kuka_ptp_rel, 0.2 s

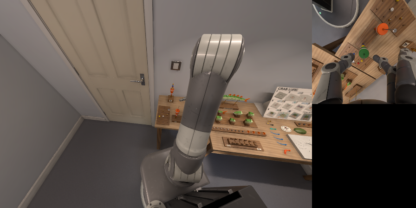R joints 22 20 -20 119 1 48 -75, 423 -289 201, 4 1 -100, 98 20 4, 54, tips 0 -40 181, 30 107 171, 0 38 182, -30 106 171. Torso joints 827. Camera 13 134 871, 61 -18 -77, -29 -96 0

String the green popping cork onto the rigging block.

GRIP(147.1)
SET_thumb({thumb_x 0.0, thumb_y -22.2, thumb_z -4.9})
SET_index({index_x 0.0, index_y 6.9, index_z -5.4})
SET_middle({middle_x 0.0, middle_y 20.6, middle_z -3.6})
SET_ring({ring_x 0.0, ring_y 8.5, ring_z -5.9})
